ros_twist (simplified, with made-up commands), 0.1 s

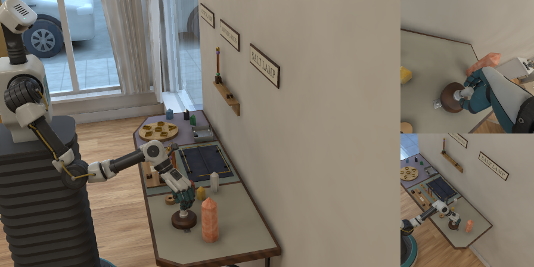R 524 -414 87, -1 0 -100, 70 -71 0, 31, tips 15 24 124, 21 70 125, 4 70 125, -13 71 122, -28 72 109. Base. Camera 330 -1784 1049, 17 88 -44, 98 -21 -4

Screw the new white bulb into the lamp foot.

twist: {linear: {x: -0.005, y: -0.004, z: 0.000}, angular: {x: 0.04, y: -0.06, z: 2.06}}
gripper: {position: 0.031}
thumb: {thumb_x: 0.000, thumb_y: 0.000, thumb_z: 0.000}
index: {index_x: 0.000, index_y: 0.000, index_z: 0.000}
middle: {middle_x: 0.000, middle_y: 0.000, middle_z: 0.000}
ring: {ring_x: 0.000, ring_y: 0.000, ring_z: 0.000}
little: {little_x: 0.000, little_y: 0.000, little_z: 0.000}
cmd_vel: {linear: {x: 0.000, y: 0.000}, angular: {z: 0.00}}
